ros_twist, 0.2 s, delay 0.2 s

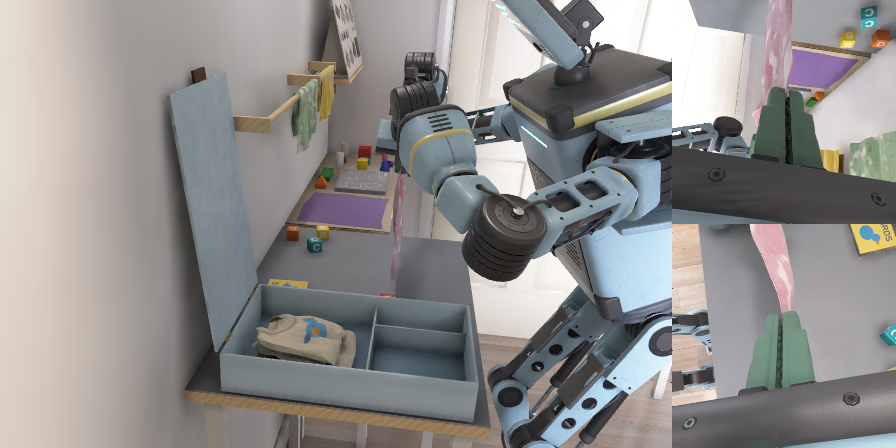R 397 -163 305, 16 65 -74, 99 -14 10, 2. L 433 44 302, -1 -67 -74, 99 -13 10, 2. Base. Camera 573 1206 648, -1 -92 -38, -100 0 4

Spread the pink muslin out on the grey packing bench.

right_twist: {linear: {x: -0.031, y: 0.005, z: -0.064}, angular: {x: 0.05, y: 0.06, z: 0.00}}
right_gripper: {position: 0.000}
left_twist: {linear: {x: -0.030, y: 0.007, z: -0.066}, angular: {x: 0.01, y: 0.05, z: -0.04}}
left_gripper: {position: 0.000}
cmd_vel: {linear: {x: 0.000, y: 0.000}, angular: {z: 0.00}}
